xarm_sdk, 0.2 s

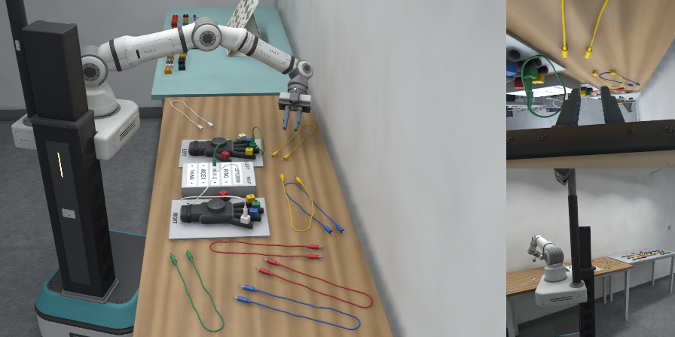R 179 -669 99, -81 -2 -58, 3 -100 -1, 28. Base. Camera -1697 -1009 1051, 84 21 -51, 25 -97 1
arm.set_servo_cartesian([179.4, -669.0, 98.6, -179.0, 54.4, 2.6])
arm.set_gripper_position(214)
base.move(0.0, 0.0, 0.0)

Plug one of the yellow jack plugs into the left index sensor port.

arm.set_servo_cartesian([178.5, -668.9, 62.3, -179.8, 54.9, 2.4])
base.move(0.2, 0.0, 0.0)
